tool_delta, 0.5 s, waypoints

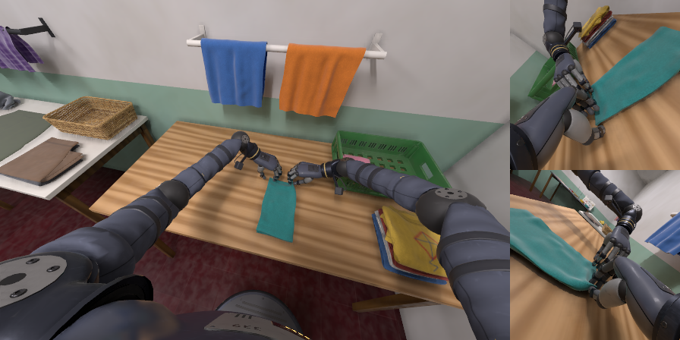R 171 600 462, -36 92 15, -90 -39 19, 1, tips 16 43 122, 21 60 125, 4 58 124, -13 54 121, -28 57 109. L 65 591 485, 12 99 4, -97 11 24, 31, tips 15 -24 124, 21 -70 126, 4 -70 126, -12 -70 122, -28 -72 109. Base. Head 14 48. Camera 626, 0 74 67, 100 0 0

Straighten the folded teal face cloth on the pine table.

R500500497486500500499t501507497i500492497m500497499r500501500l500500500 L498482501501500500497t500498500i500502500m500502500r500502500l500502500 B500500500 E499500
